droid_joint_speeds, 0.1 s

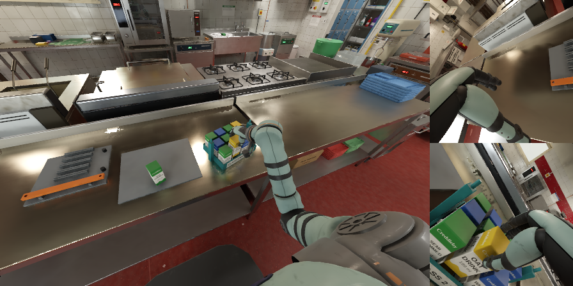R joints 18 18 11 124 53 -104 23, 487 -299 134, 28 -11 -95, 94 24 25, 40, tips 13 17 106, 19 68 107, 2 69 108. L joints 130 113 -113 110 -133 95 -148, 420 504 335, 0 0 -100, -77 -64 0, 81, tips 13 10 103, 18 -89 104, 3 -90 105. Torso joints 296. Base. Head -22 41. Camera 108 -30 568, 65 -28 -71, -37 -93 3

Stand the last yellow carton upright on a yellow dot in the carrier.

[-0.19, -0.03, -0.06, -0.08, -0.20, 0.37, -0.21, 0.70, 0.000, 0.000, 0.000, 0.000, 0.000, 0.000, 0.000, 0.000, 0.000, 0.00, 0.00, 0.00, 0.00, 0.00, 0.00, 0.00, 0.00, 0.000, 0.000, 0.000, 0.000, 0.000, 0.000, 0.000, 0.000, 0.000, 0.000, 0.000, 0.000, 0.00, 0.00, 0.00]
